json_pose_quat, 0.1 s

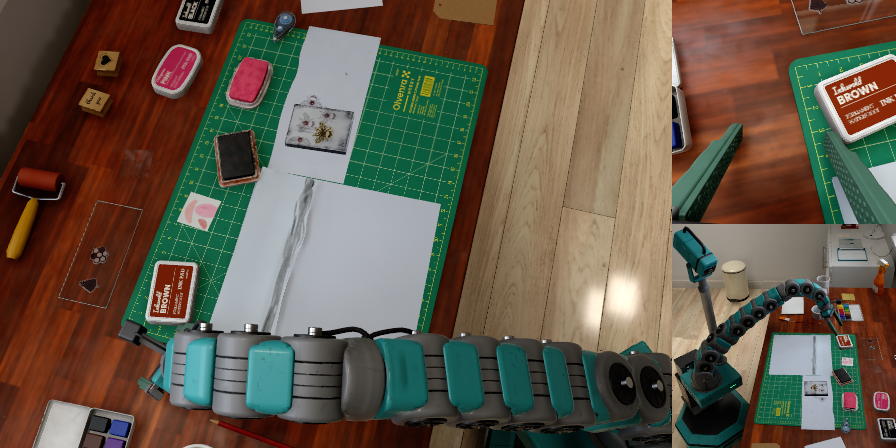R 469 643 771, 44 26 -86, 47 -88 -2, 80. Camera 121 502 1794, 36 -16 -92, -49 -87 -4
{"arm": {"position": [0.469, 0.643, 0.771], "rotation": [0.076, -0.935, -0.232, -0.256], "gripper": 0.080}}

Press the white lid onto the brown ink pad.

{"arm": {"position": [0.482, 0.632, 0.770]}}
